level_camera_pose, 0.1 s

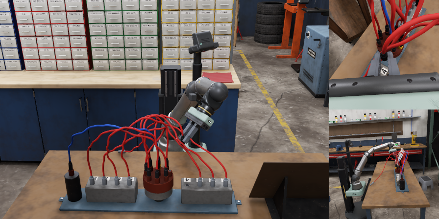R 66 645 1175, -60 71 -36, -51 0 86, 14. Base. Camera 917, -1 41 91, 100 2 0
R516661544440571464449500586014 B500500500

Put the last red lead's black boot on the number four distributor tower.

R509666539440571463448500585000
